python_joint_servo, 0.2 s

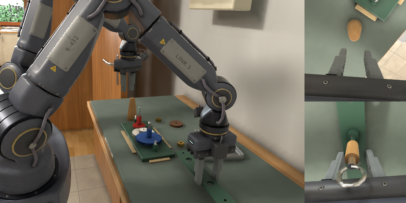R joints -23 41 -50 95 15 50 68, 483 -310 940, 0 0 -100, 100 -7 0, 39. L joints -39 28 -46 99 -1 60 108, 453 227 1027, 0 0 -100, -93 -37 0, 32. Torso joints 544. Base. Camera 106 -772 1330, 40 86 -32, 91 -40 5
right.servo_j([-0.406, 0.718, -0.873, 1.657, 0.259, 0.876, 1.186])
right.gripper.move(0.039)
left.servo_j([-0.673, 0.481, -0.801, 1.731, -0.009, 1.039, 1.888])
left.gripper.move(0.032)
torso.move(0.544)
base.move(0.000, 0.000, 0.000)

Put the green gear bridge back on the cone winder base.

right.servo_j([-0.558, 0.683, -0.909, 1.694, 0.232, 0.919, 1.298])
right.gripper.move(0.034)
